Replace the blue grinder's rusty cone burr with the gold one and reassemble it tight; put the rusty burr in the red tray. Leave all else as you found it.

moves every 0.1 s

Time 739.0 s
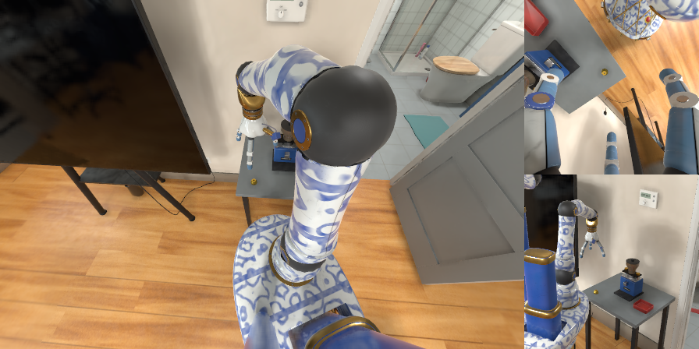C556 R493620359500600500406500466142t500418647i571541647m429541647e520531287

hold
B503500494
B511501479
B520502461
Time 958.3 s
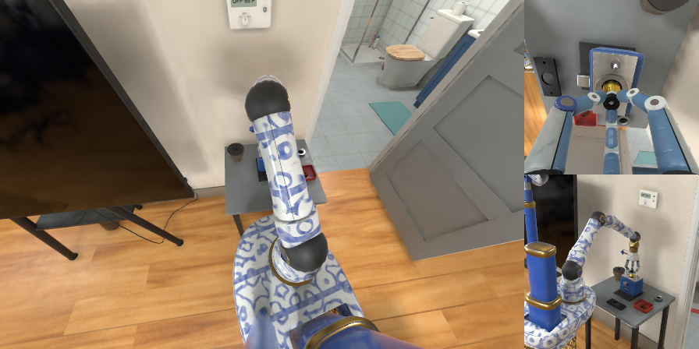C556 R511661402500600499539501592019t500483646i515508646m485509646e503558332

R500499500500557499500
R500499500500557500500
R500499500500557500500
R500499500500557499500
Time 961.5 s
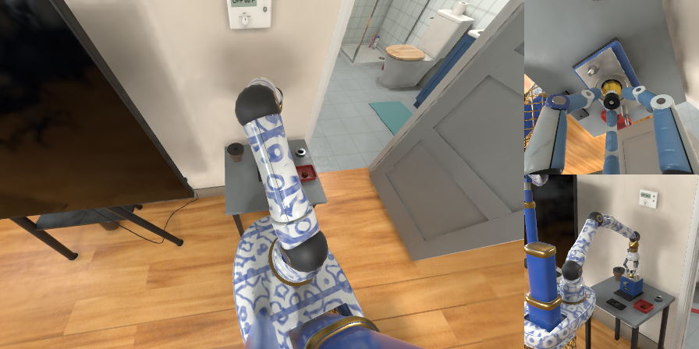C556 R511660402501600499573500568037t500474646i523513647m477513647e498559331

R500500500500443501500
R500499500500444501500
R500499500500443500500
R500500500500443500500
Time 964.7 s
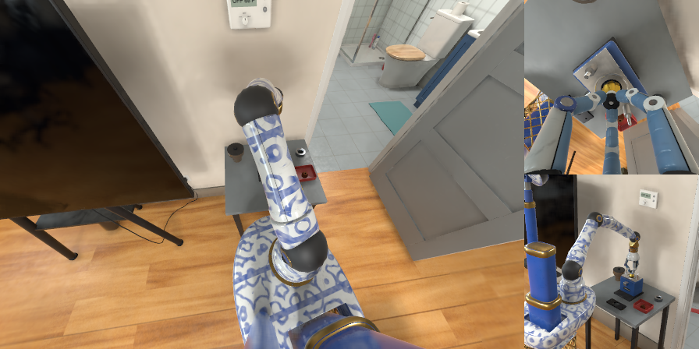C556 R511661403500600500590500543017t500483646i515507646m486509646e497560332

R500499500500551500500
R500499500500549500500
R500499500500533499500t500512494i480496490m516486488
hold
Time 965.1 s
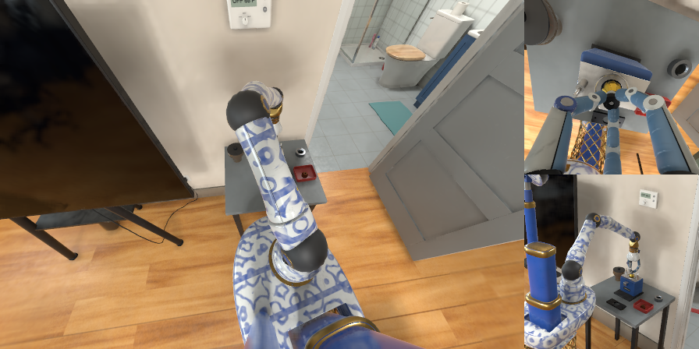C556 R511661403500600499599500488018t500483646i516505646m487511646e493562331

R500499500500503500500t500514493i476497488m517482486
Rt500516492i474496486m519480485
R500499500500502500500t500516491i473495485m520479483
R500499499500511500500i473496485
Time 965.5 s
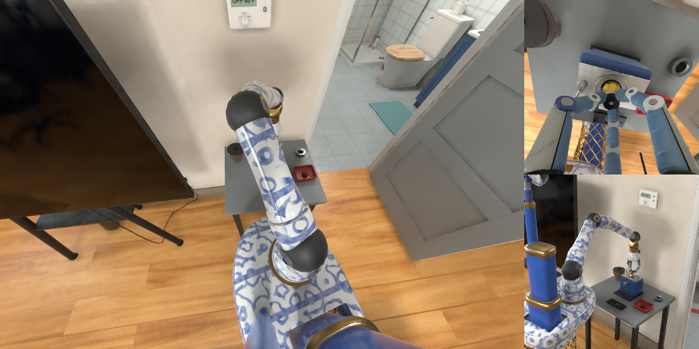C556 R511661403500600499599500485017t500483645i516506646m487511646e493563331

R500499499500522500500m519479483
R500499500500519500500
hold
hold
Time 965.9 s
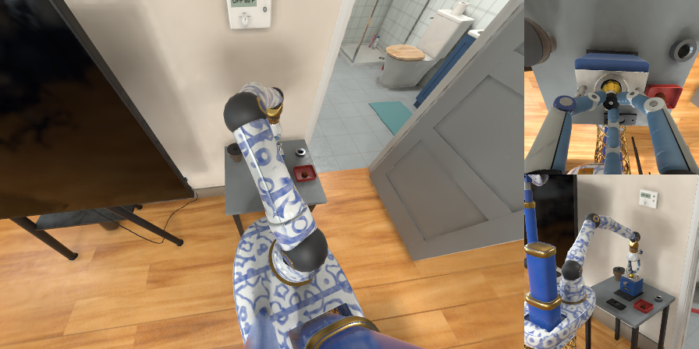C556 R511661402500600499594500466017t500483646i512510645m488511646e491564331

R499498500i476492486m517478484
R499498500500502500500
R499498500500516500500i478490486e492505499
R499498500500531500500
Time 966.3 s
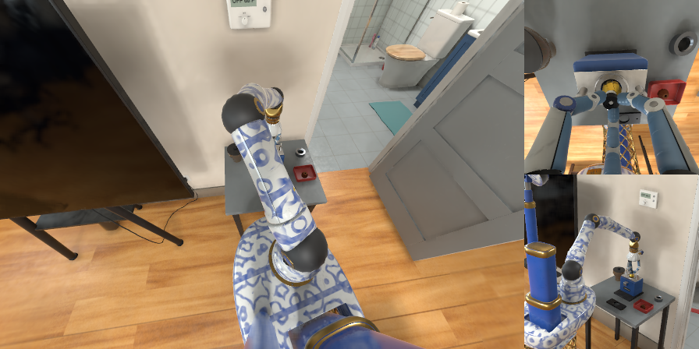C556 R511661402500600499588500452017t500483646i512510645m488511646e490564331

R499499500500526500500
R499498501500512500500t500517491i478490487m516476484
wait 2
Rt500514493i482493490m514480488
Rt500506498i493497497m506493497
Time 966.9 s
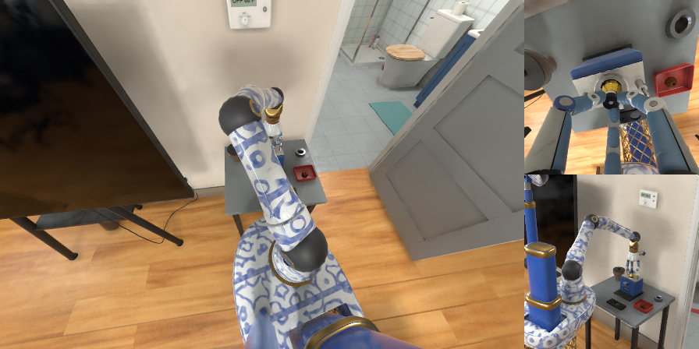C556 R511661402500600499579500438017t500482646i513509646m489511646e488566331

Rt500499500i500501500m499500500
Ri501500500m499500500
Rt500498499i501501499m498499499
R500500500t500498500i501501499m498499499
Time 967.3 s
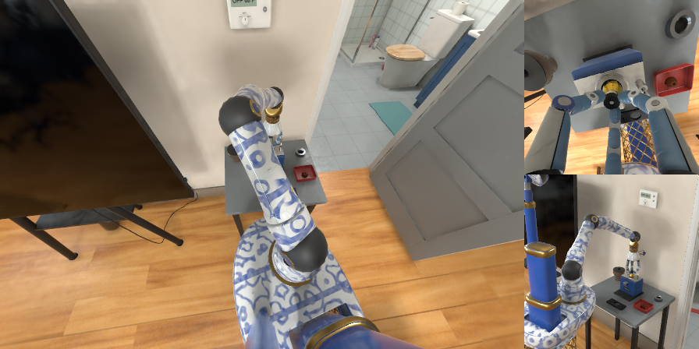C556 R511660403500600499578500438022t500480645i516511646m487514646e488566331

Rt500495500i505503499m494501499
Rt500494501i507503500m491501500
Ri506502501m491500501
Rm495499501
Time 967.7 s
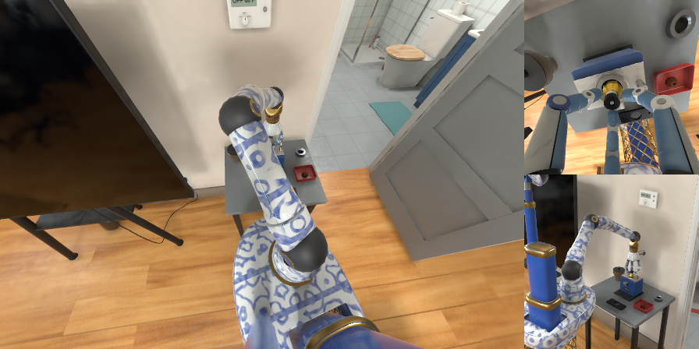C556 R511660403500600499578500438035t500475646i522513646m478514646e488566331

hold
Rt500499500
Ri501500500
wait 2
R500493500
R501486500t500497500i503501500m497501500
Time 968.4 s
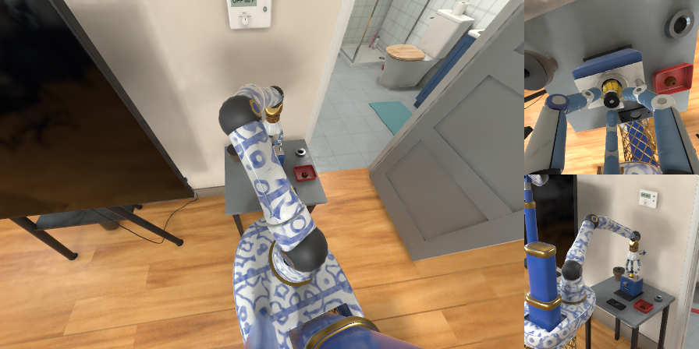C556 R511659402500600499578500438037t500474646i523513646m477513647e488565331

R504481501500498500500t500491500i508504500m492504500
R510481505500496500500t500486500i512507500m488507500
R525486512500494500500t500485500i514508500m486508500
R540493520500492500500i510506500m490506500
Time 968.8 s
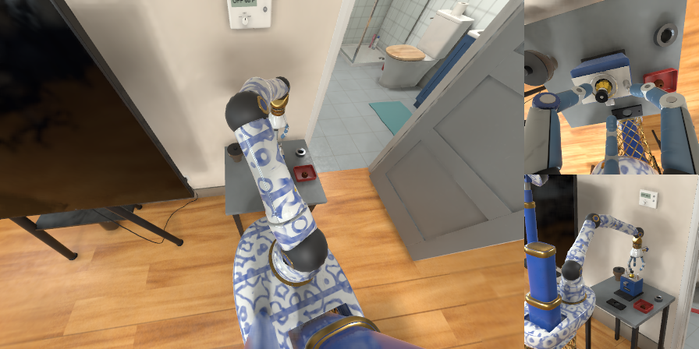C556 R516652405500600500581500442061t500460646i533519647m467519647e492563332

R548498524500491500500
R550502525501490500500
R549510524501490500500
R545521522501490500500
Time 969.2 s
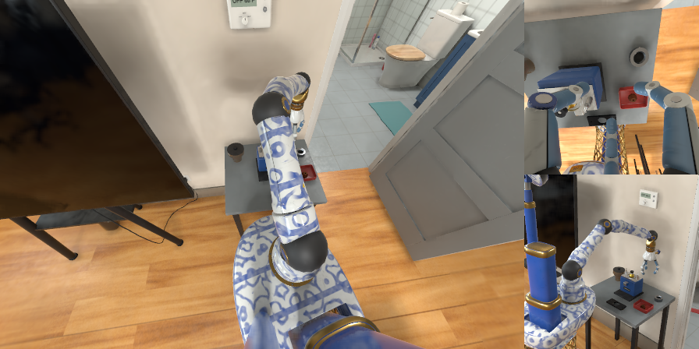C556 R539655416500600499590500456073t500456646i539522646m461522647e506570343

R537534518501491500500
R530543515501491500500
R526549513501491499500
R524550512501491499500
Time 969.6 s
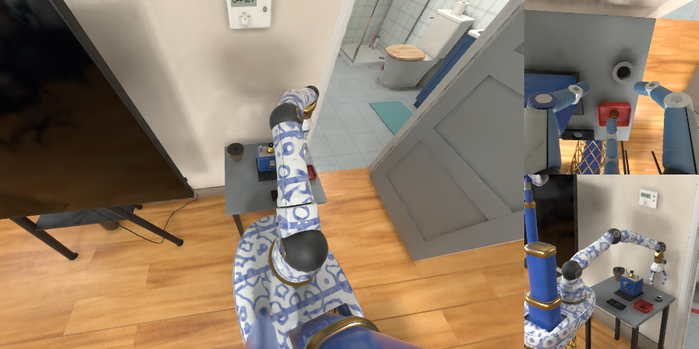C556 R551673423500600499595499468073t500456646i539522646m461522647e518584352

R521549510501491500500
R517545508501492500500e515535510
R509535506502494500500
R503523503501496500500
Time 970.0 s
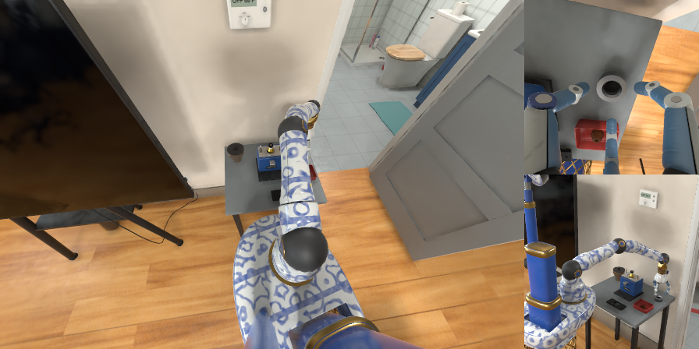C556 R557690426500600500598500478073t500456646i539522646m461522647e525598356

R501511501
R500504500
hold
hold
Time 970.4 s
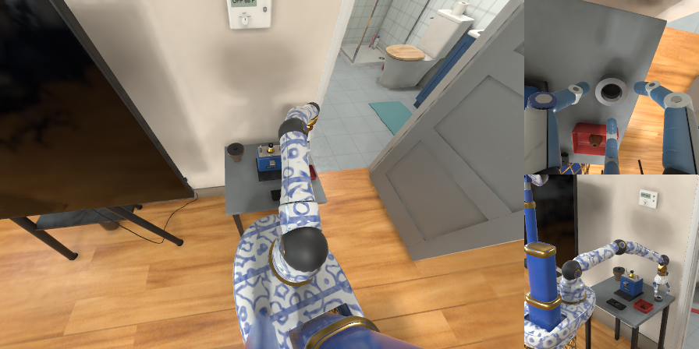C556 R557692426500600500598500479073t500456646i539522646m461522647e525600357

R500500500
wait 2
R500505500
R500511500
R501515500
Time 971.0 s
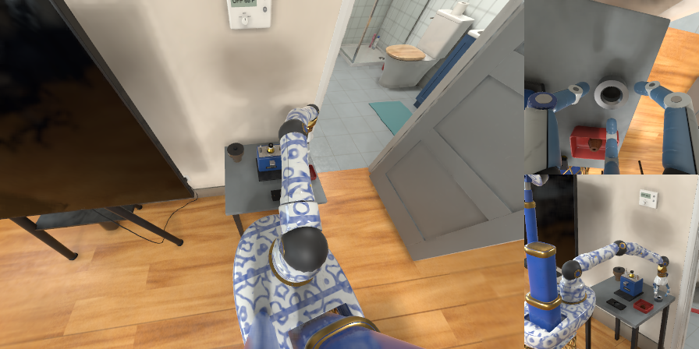C556 R557695426500600500598500479073t500456646i539522646m461522647e526601357

R501515500501500500500
R500512500
R499508499
R500505500
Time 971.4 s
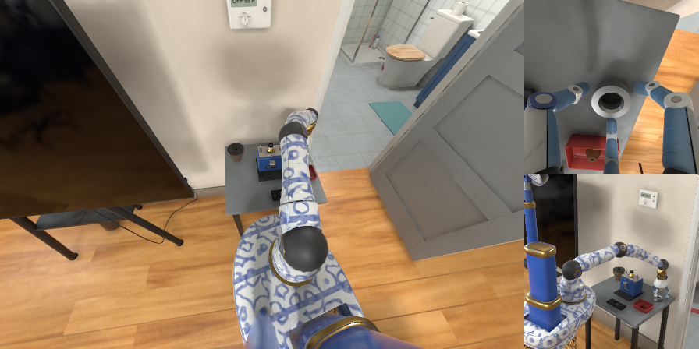C556 R557699426500600500598500479073t500456646i539522646m461522647e526604357

R500502500
hold
Rt500503500i498499500m502499500
Rt500505500i496498500m504498500
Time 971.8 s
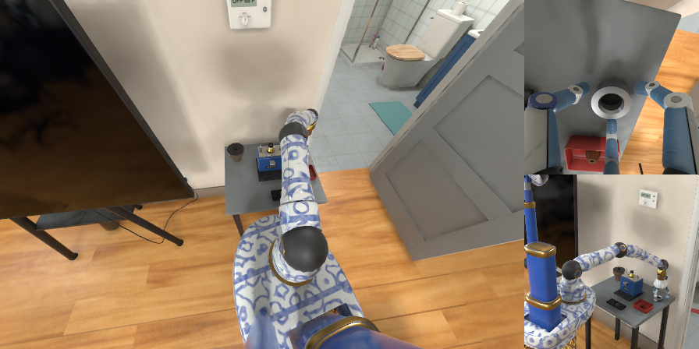C556 R557700426500600501598500479072t500457646i538522647m462522647e526604357

hold
Rt500505500i496498500m504497500
Rt500505500i496497500m504497500
Ri496497500m504497500
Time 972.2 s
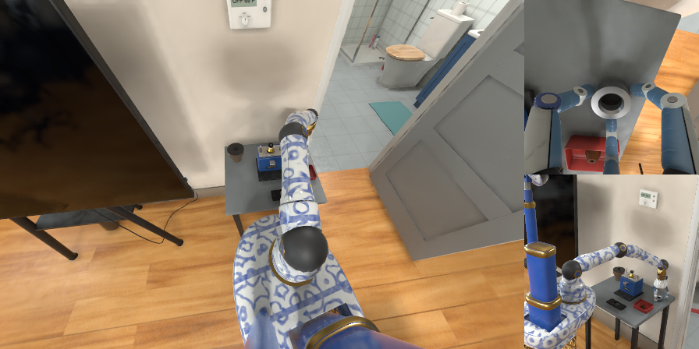C556 R557700426500600501598500479060t500463646i534519647m466519647e526604357

Rt500505500i496497500m505498500
Rt500505500i496498500m505498500
Rt500499500i496498500m505498500
Rt500499500i496498500m500500499
Rt500505499i495497499m505497499
Rt500513497i486492495m515492495
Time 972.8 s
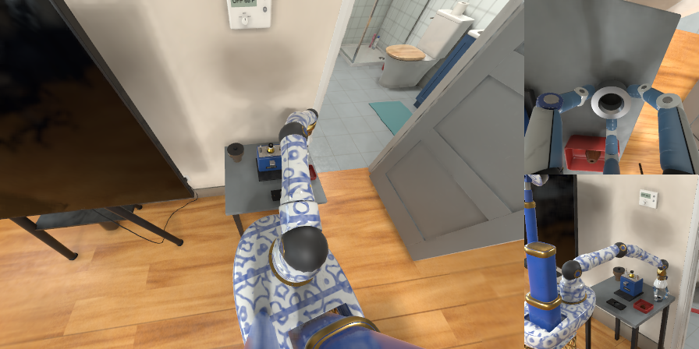C556 R557700426500600501598500479054t500465647i530517647m469518647e526604357

Rt500520494i478488491m523487491
Rt500520493i476487489m525486489
hold
hold
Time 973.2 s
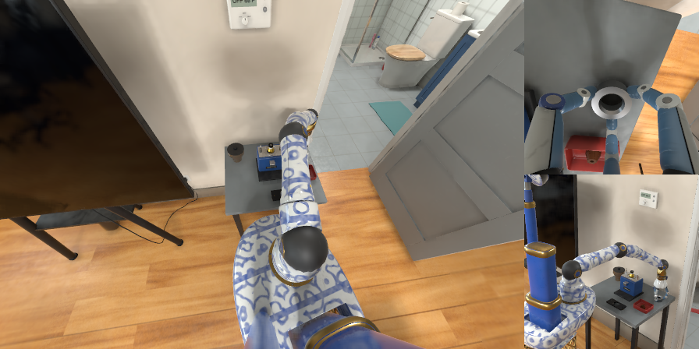C556 R557700426500600501598500479050t500467646i529516646m471517646e526604357

R500491500
R500482500500498500500
R498468499500493500500
R495457497500489500500
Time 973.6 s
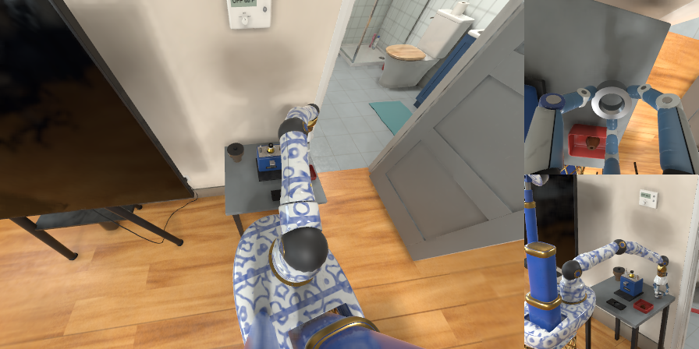C556 R557690425500600501599500485050t500467646i529516646m471518646e525599356

R488450494500486500500
R483448491499484500500
R478448489499484500500
R476450488499484500500
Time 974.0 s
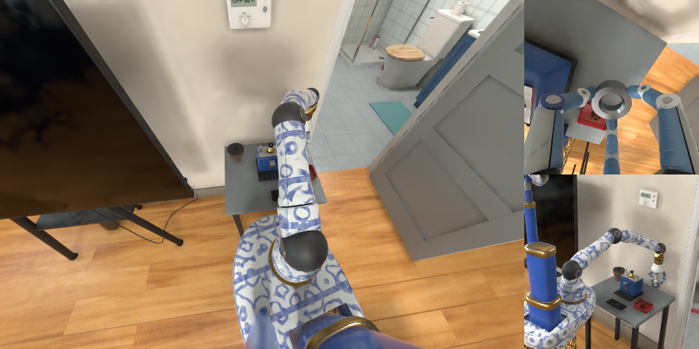C556 R550669422500600501600500508050t500467646i529516646m471518646e519582351

R474451487499484500500e480465480
R471454485499483500500e480467479
R464463482499483500500e478469477
R458473479499483500500
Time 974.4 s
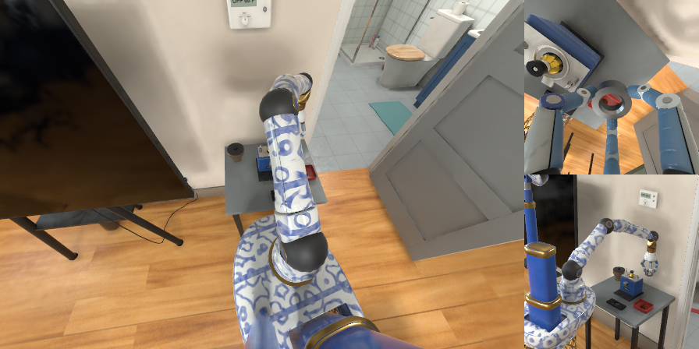C556 R536653415500600501595500532050t500467646i529516646m471518646e511568342

R453483477499484500500
R451490476499484500500
R453496477499484500500
R459499479499485500500
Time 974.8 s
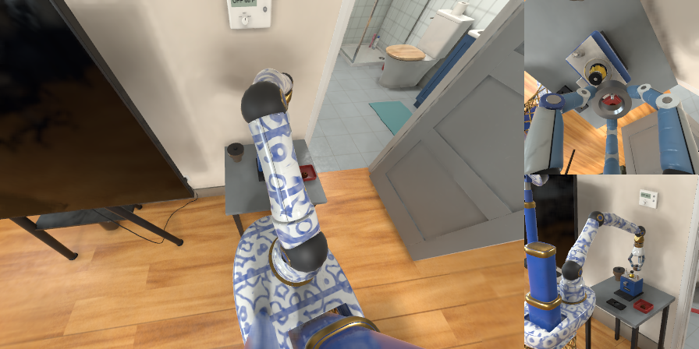C556 R517649405500600501585499553050t500467646i529516646m471518646e501558331

R472505486500489501500
R485509493500492501500
R495507498499496500500
R499502499
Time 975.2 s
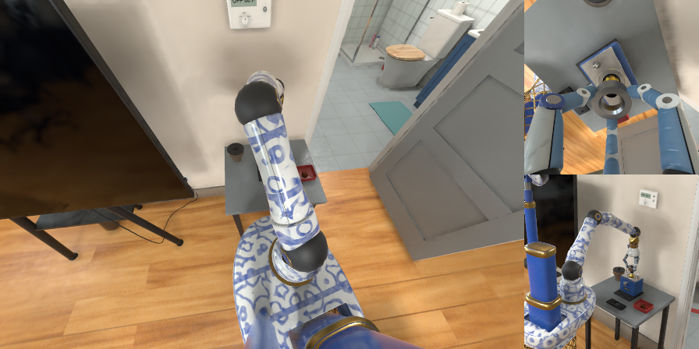C556 R511652402500600500579500561050t500467646i529516646m471518646e499556328

hold
hold
Ri476488490
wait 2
R500502500
R500506501
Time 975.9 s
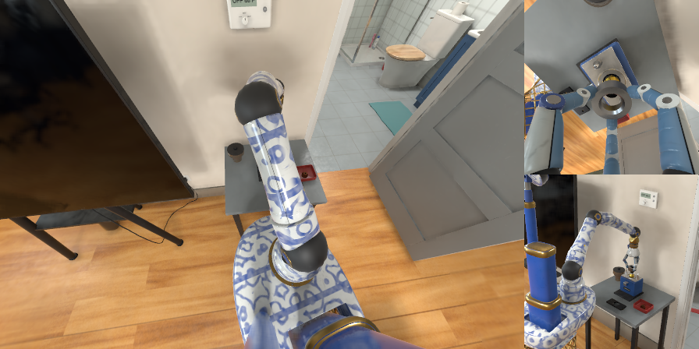C556 R511652402500600500579500561050t500468646i528517646m471518646e499556329

R500507501500499500500
R500507500
R500508499
R500510500
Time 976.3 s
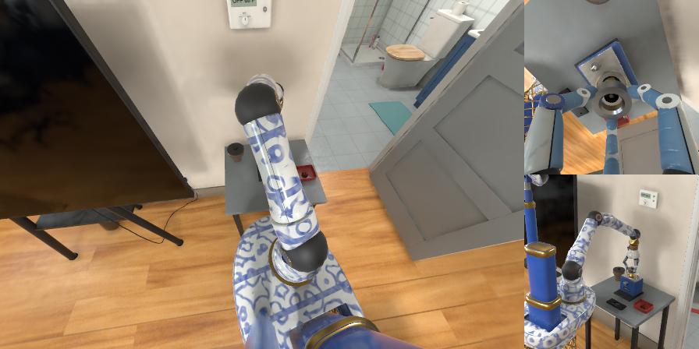C556 R511657402500600500579500562050t500468646i528517646m471518646e498558330

R500513500
R500516500
R500515499
R500512500
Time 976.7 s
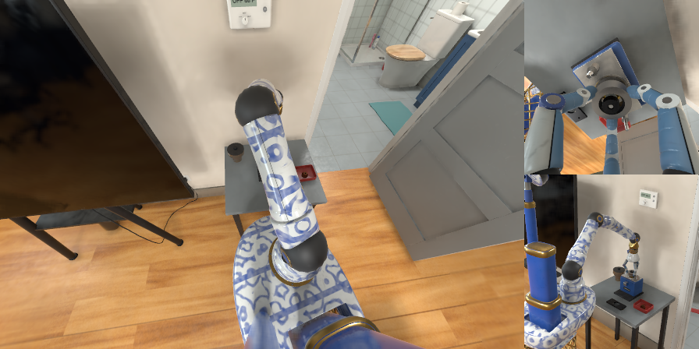C556 R511663403500600500579500562050t500468646i528517646m471518646e498561332

R500508499
R500506500
hold
hold
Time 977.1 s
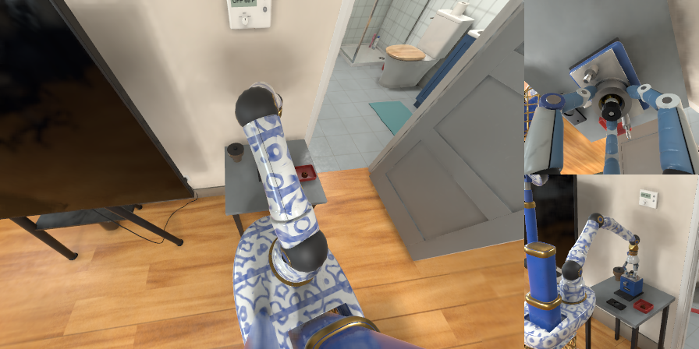C556 R511666403500600500579500562050t500468646i528517646m471517646e498562333

hold
R500501500t500509497i488494496m513493496
Rt500501500i499500500m501500500
Rt500499500i501500500m499500500
Rt500499500i501501500m499501500
Rt500498500i501501500m499501500
Rt500498500i502501500m498501500
Rt500491500i507504500m493504500
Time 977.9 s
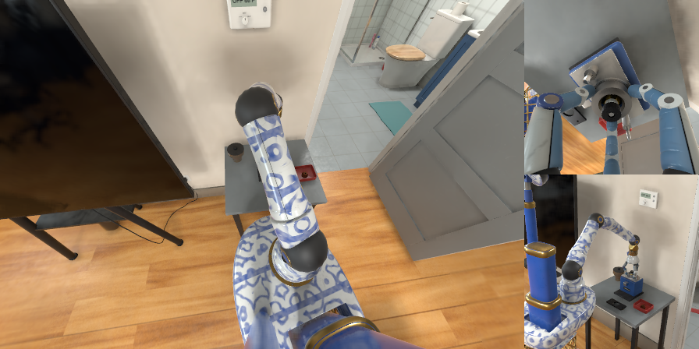C556 R511666403500600500579500561056t500464647i531518647m468519647e498562333

Rt500491500i508504500m492504500
Rm494503500
hold
hold
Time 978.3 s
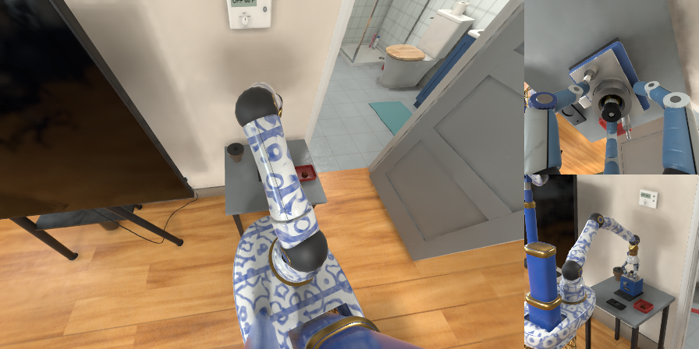C556 R511666403500600500579500561073t500455647i538522646m461523647e498562333

Rt500499500
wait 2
R500493500
R500487500
R500483500
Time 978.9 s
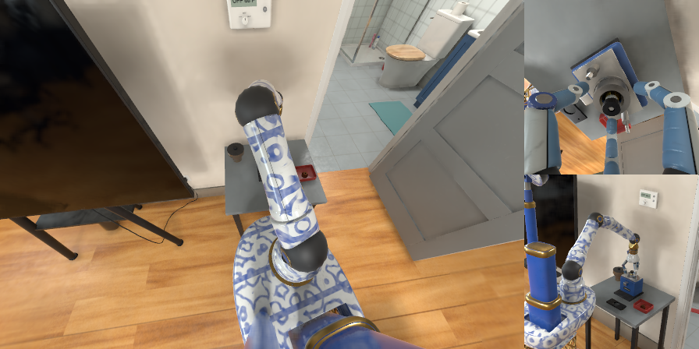C556 R511664403500600500579500561073t500455647i538522646m461523647e498561332

R501482500
R500481500e499494494
R501481498500498500500t500497500i503502500m498501500e499493493
R504483489500491500500t500492500i508504500m493504500
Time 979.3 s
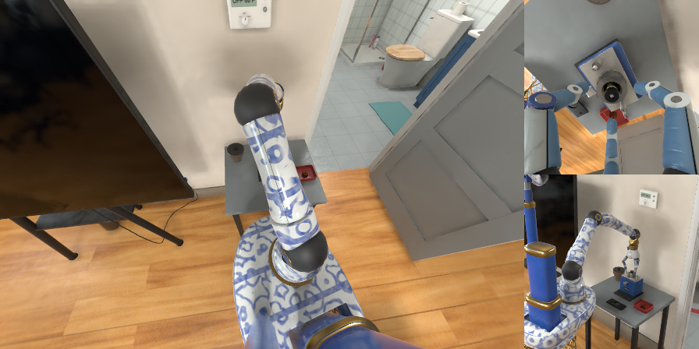C556 R511655402500600501577500564076t500454647i540523647m460523647e498558329

R509485477500484500500t500491500i509505500m491505500
R514493463499480500500t500493500
R517503453499477500500
R519513450499476500500
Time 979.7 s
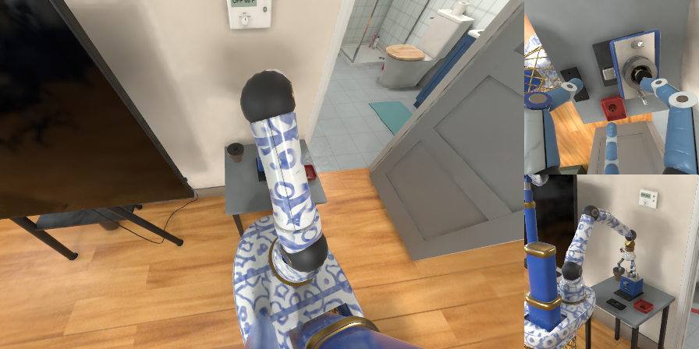C556 R517654386500600501554500584093t500445647i547527647m453528647e503547320

R519521451499476500500
R517529456499476500500
R515535460500476500500
R513541466500477500500
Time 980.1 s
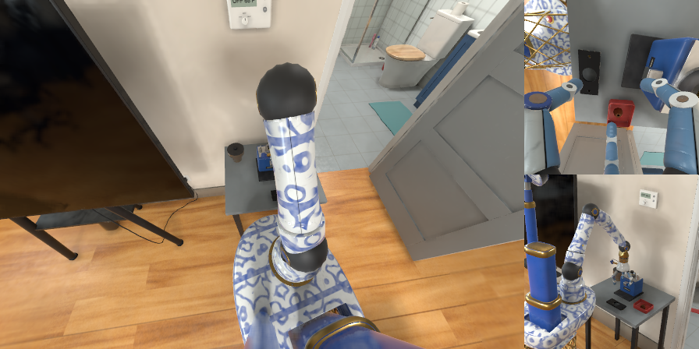C556 R524667368499600501522499597094t500445647i548527647m452528647e510542315

R511545471499477499500
R509546477499478499500
R507543481500480500500
R504532488500485501500
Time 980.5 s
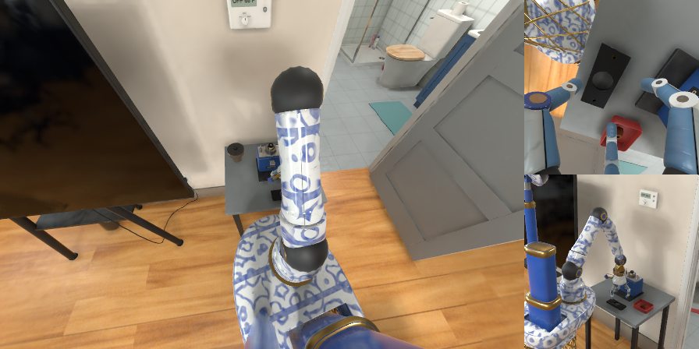C556 R528686358500600500492500600094t500445647i548527647m452528647e516548325

R502520494500490500500
R500510498
hold
R500500500
hold
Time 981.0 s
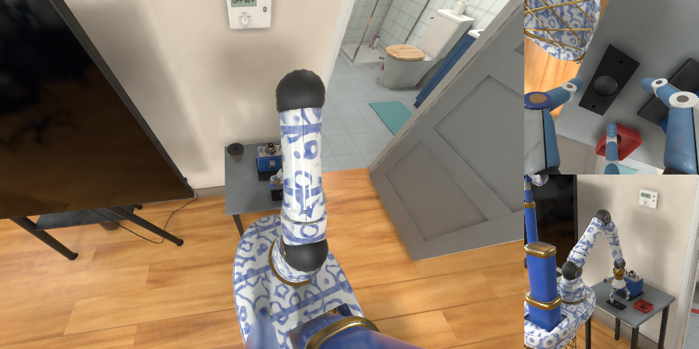C556 R528690358500600500486500599094t500445647i548527647m452528647e519551329

hold
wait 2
R500507501
R500514501
R500518500
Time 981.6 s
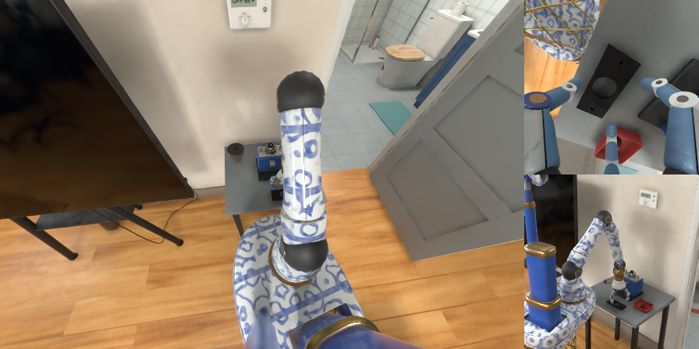C556 R528693358500600500486500599094t500445647i548527647m452528647e519553331

R500518499
R500515500
R500510500
R500505500
